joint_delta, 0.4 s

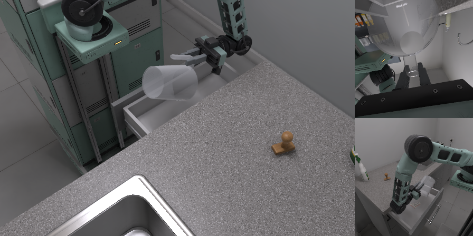R joints -54 66 1 100 -33 113 -7, 482 61 100, -7 -98 17, 100 -7 -1, 22. Torso joints 748. Camera 1136 -498 873, -49 39 -78, 63 78 -1

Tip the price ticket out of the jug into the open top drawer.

R500500499503496500501490
